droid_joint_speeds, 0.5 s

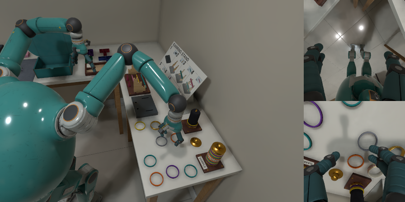R joints 146 33 108 117 70 71 -3, 303 -539 69, 2 0 -100, 34 94 1, 62, tips 0 -41 146, 12 39 147, -12 39 146. L joints 135 60 -71 107 -66 99 -9, 439 80 190, 0 0 -100, 0 -100 0, 126, tips 0 75 145, 12 -74 147, -12 -74 147. Torso joints 342. Base. Camera -178 -639 758, 67 29 -69, 45 -89 6

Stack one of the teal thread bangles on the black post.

[0.08, 0.19, -0.10, 0.58, 0.15, -0.24, -0.50, 0.51, 0.000, 0.000, 0.000, 0.000, 0.000, 0.000, 0.000, 0.000, 0.000, 0.00, 0.00, 0.00, 0.00, 0.00, 0.00, 0.00, 0.00, 0.000, 0.000, 0.000, 0.000, 0.000, 0.000, 0.000, 0.000, 0.000, -0.001, 0.000, 0.000, 0.000]
